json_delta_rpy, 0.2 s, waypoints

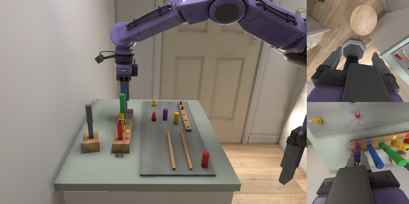R 457 -639 100, 0 0 -100, 54 84 0, 18. L 475 -7 165, 0 0 -100, 0 -100 0, 94. Camera 834 57 421, -54 -74 -40, -82 58 3

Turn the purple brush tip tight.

{"right": {"position": {"x": 0.5, "y": -0.4, "z": -0.3}, "rotation": {"roll": -0.1, "pitch": 0.0, "yaw": -1.1}, "grip": 0.16}, "left": {"position": {"x": 0.1, "y": -0.1, "z": 0.1}}}
